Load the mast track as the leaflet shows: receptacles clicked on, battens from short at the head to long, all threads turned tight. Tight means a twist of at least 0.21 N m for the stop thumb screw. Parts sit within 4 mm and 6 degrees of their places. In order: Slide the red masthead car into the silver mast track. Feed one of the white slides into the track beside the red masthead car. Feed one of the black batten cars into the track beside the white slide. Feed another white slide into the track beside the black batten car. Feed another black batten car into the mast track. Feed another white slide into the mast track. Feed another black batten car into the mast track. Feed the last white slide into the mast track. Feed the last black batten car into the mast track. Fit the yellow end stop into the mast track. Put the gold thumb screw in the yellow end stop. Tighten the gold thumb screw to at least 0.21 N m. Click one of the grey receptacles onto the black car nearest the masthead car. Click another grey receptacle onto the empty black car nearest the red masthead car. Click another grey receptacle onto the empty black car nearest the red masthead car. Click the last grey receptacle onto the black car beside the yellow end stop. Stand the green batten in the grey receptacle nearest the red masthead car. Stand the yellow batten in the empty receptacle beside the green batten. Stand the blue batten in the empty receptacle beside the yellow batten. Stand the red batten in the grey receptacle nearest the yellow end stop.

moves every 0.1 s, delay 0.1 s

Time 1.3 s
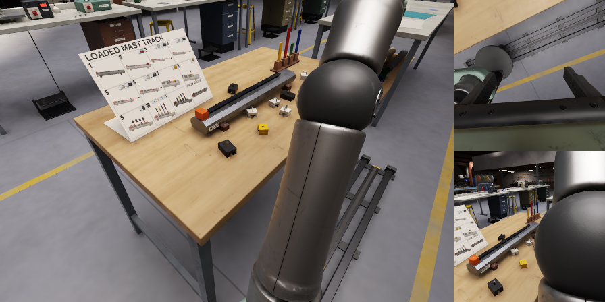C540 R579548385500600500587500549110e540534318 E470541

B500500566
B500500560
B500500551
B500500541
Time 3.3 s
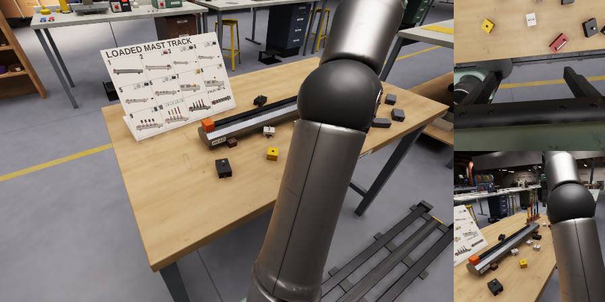C540 R579548385500600500587500549110e535534317 E470541

B501430499
B501429499
B501430499
B501430499
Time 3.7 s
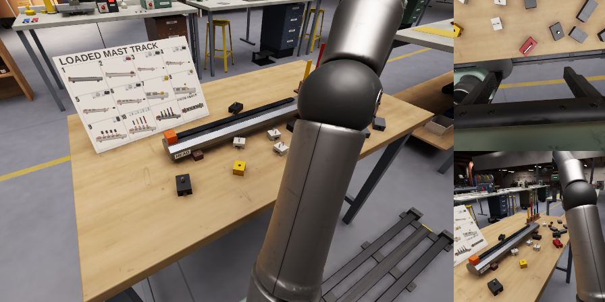C540 R579548385500600500587500549110e535534317 E470541

B501432499
B502434499
B501437499
B501441499
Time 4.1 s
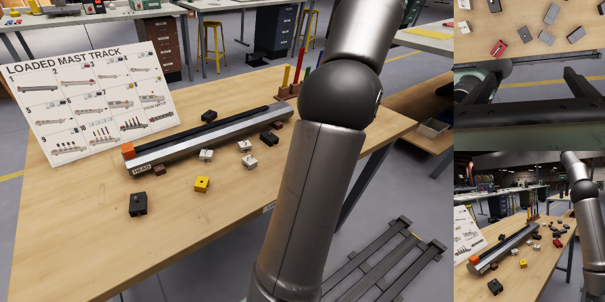C540 R579548385500600500587500549110e535534317 E470541

B501446500
B501451500
B501456499
B500462499
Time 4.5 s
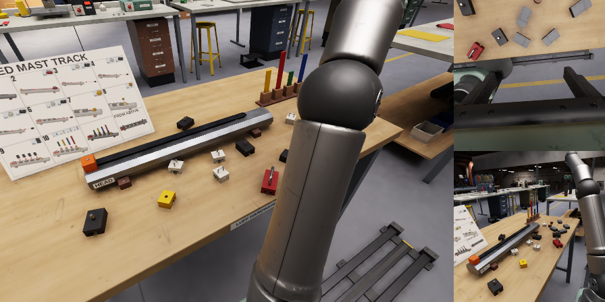C540 R579548385500600500587500549110e536534317 E470541

B501469500
B501476500
B500483500
B500489500
